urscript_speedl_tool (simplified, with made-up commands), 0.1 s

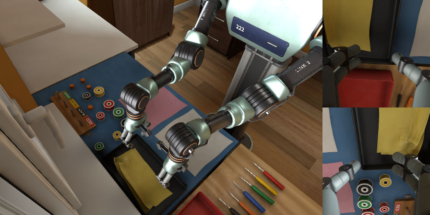R -58 739 450, -2 100 -2, -73 -3 -68, 52, tips 0 -35 145, 12 34 147, -12 34 146. L 79 738 301, -2 100 -2, 74 3 68, 52, tips 0 35 145, 12 -34 147, -12 -34 147. Base. Camera 837, 4 77 63, 100 -5 0

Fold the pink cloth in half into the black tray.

right: speedl(in_tool([-0.001, -0.011, 0.009, 0.00, 0.00, 0.00]), a=5)
right: rq_move(150)
right: set_thumb([0.000, 0.000, 0.000])
right: set_index([0.000, 0.000, 0.000])
right: set_middle([0.000, 0.000, 0.000])
left: speedl(in_tool([-0.004, 0.006, 0.004, 0.00, 0.00, 0.00]), a=5)
left: rq_move(150)
left: set_thumb([0.000, 0.000, 0.000])
left: set_index([0.000, 0.000, 0.000])
left: set_middle([0.000, 0.000, 0.000])
set_base([0.000, 0.000, 0.00])
